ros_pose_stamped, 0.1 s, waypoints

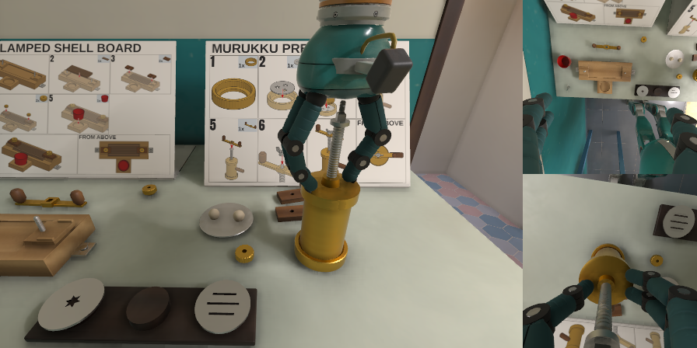R 451 -72 131, 0 0 -100, -19 98 0, 36, tips 0 -27 146, 12 26 147, -12 25 147. L 454 375 430, 0 0 -100, 0 -100 0, 126, tips 0 75 145, 12 -74 147, -12 -74 147. Base. Head 1 29. Camera 197 2 266, 88 2 -48, 2 -100 0
right_pose: {position: {x: 0.4509, y: -0.0715, z: 0.1311}, orientation: {x: 0.097, y: -0.995, z: 0.000, w: 0.001}}
right_gripper: {position: 0.0359}
right_thumb: {thumb_x: 0.0000, thumb_y: -0.0274, thumb_z: 0.1459}
right_index: {index_x: 0.0115, index_y: 0.0258, index_z: 0.1468}
right_middle: {middle_x: -0.0115, middle_y: 0.0253, middle_z: 0.1467}
left_pose: {position: {x: 0.4543, y: 0.3745, z: 0.4300}, orientation: {x: -1.000, y: 0.000, z: 0.000, w: 0.002}}
left_gripper: {position: 0.1261}
left_thumb: {thumb_x: 0.0000, thumb_y: 0.0751, thumb_z: 0.1454}
left_index: {index_x: 0.0115, index_y: -0.0741, index_z: 0.1465}
left_middle: {middle_x: -0.0115, middle_y: -0.0741, middle_z: 0.1465}
base: {forward: 0.0000, left: 0.0000, turn_left: 0.000}
head: {pan: 0.022, tilt: 0.502}

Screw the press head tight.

right_pose: {position: {x: 0.4541, y: -0.0719, z: 0.1242}, orientation: {x: -0.053, y: -0.999, z: 0.000, w: 0.000}}
right_gripper: {position: 0.0363}
right_thumb: {thumb_x: 0.0000, thumb_y: -0.0276, thumb_z: 0.1463}
right_index: {index_x: 0.0115, index_y: 0.0265, index_z: 0.1462}
right_middle: {middle_x: -0.0115, middle_y: 0.0252, middle_z: 0.1465}
left_pose: {position: {x: 0.4552, y: 0.3749, z: 0.4298}, orientation: {x: -1.000, y: 0.000, z: 0.000, w: 0.002}}
base: {forward: -0.0008, left: 0.0000, turn_left: 0.000}
